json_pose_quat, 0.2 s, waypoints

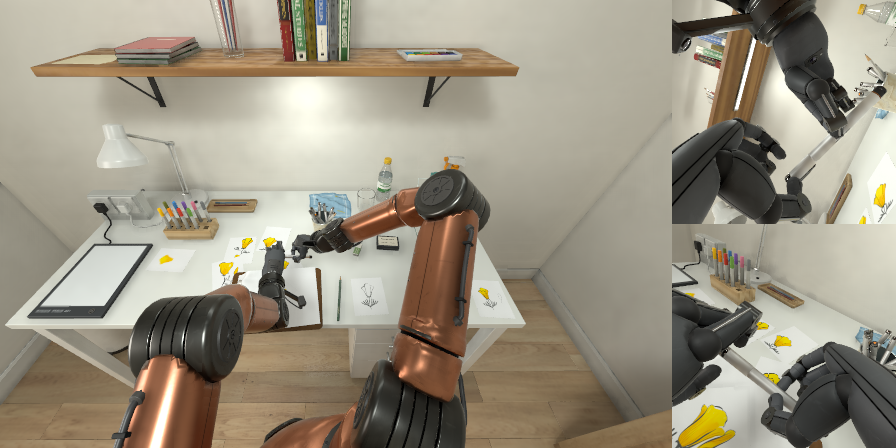R 507 -340 138, 21 54 -81, 89 -45 -7, 0, tips 15 28 91, 16 44 92, 5 38 52, -9 37 47. L 527 -294 171, 74 -31 -59, -36 57 -74, 14, tips 14 -21 91, 15 -57 91, 5 -37 62, -8 -33 56. Camera 39 -59 769, 52 -52 -68, -71 -71 0
{"right": {"position": [0.507, -0.340, 0.138], "rotation": [0.187, -0.817, -0.490, -0.241], "gripper": 0.000, "thumb": [0.015, 0.028, 0.091], "index": [0.016, 0.044, 0.092], "middle": [0.005, 0.038, 0.052], "ring": [-0.009, 0.037, 0.047]}, "left": {"position": [0.527, -0.294, 0.171], "rotation": [0.320, -0.339, 0.825, -0.319], "gripper": 0.014, "thumb": [0.014, -0.021, 0.091], "index": [0.015, -0.057, 0.091], "middle": [0.005, -0.037, 0.062], "ring": [-0.008, -0.033, 0.056]}}

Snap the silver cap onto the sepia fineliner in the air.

{"right": {"rotation": [0.186, -0.818, -0.490, -0.237], "thumb": [0.019, 0.046, 0.082], "index": [0.020, 0.028, 0.077]}, "left": {"position": [0.518, -0.315, 0.161], "rotation": [0.343, -0.344, 0.817, -0.309], "thumb": [0.014, -0.020, 0.091], "index": [0.014, -0.057, 0.091], "ring": [-0.008, -0.034, 0.054]}}
